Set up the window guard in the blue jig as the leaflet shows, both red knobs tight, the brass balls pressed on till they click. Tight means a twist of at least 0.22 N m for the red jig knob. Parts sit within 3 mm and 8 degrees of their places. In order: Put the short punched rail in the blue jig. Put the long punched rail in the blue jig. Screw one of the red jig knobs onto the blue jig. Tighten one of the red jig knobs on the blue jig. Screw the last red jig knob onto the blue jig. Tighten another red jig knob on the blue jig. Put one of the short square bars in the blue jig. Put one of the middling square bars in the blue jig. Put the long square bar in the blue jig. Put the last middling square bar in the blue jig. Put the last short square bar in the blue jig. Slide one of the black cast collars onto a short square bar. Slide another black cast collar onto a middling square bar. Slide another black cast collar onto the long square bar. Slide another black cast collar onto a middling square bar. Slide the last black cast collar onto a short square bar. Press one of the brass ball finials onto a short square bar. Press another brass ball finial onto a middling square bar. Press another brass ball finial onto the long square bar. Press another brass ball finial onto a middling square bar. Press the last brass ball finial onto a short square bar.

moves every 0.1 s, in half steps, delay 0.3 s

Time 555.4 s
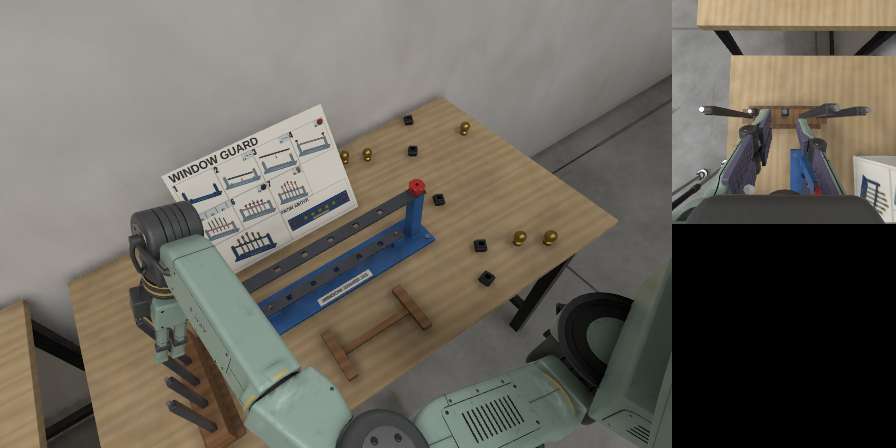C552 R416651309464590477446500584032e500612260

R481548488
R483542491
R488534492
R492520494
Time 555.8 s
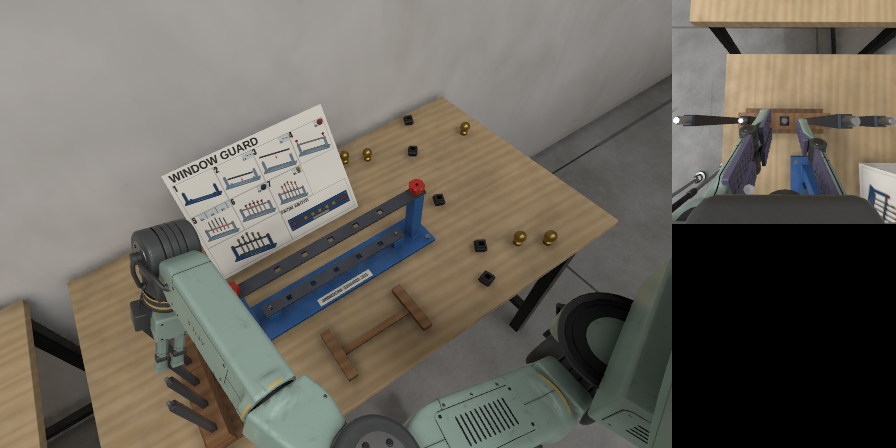C552 R413660307465591477446501584032e499615259

R497506497
hold
R501500501501500499468
hold
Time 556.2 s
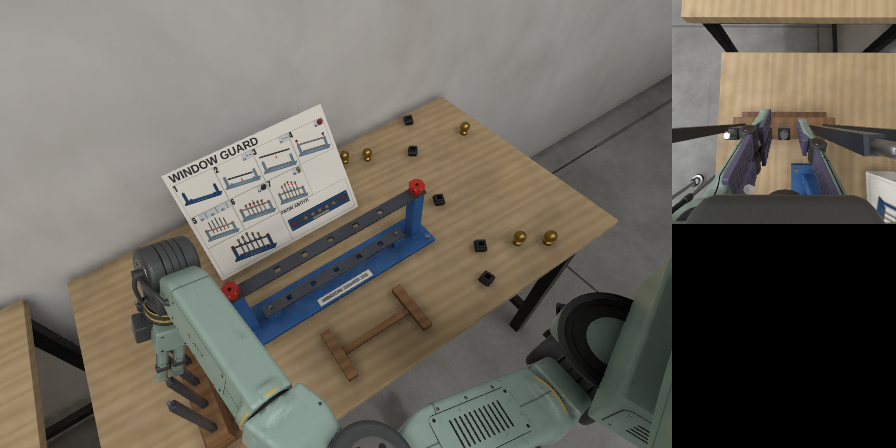C552 R410665306464591477446500584032e498619258

hold
hold
hold
hold
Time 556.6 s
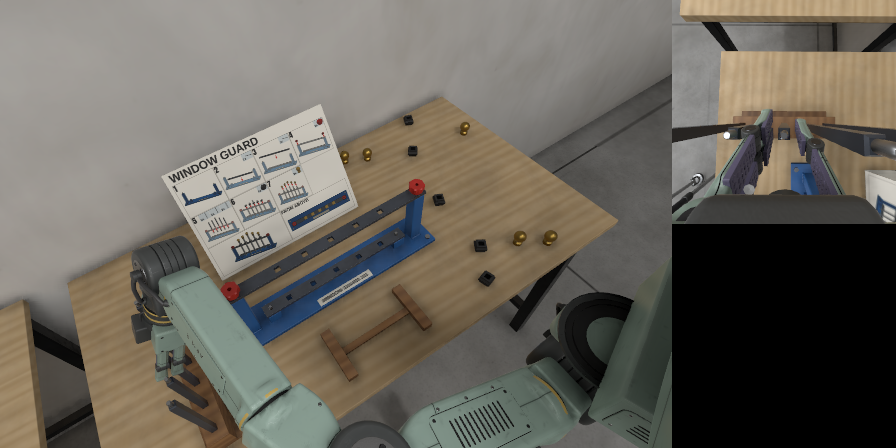C552 R410665306465591477446500584021e498619258

hold
hold
hold
hold
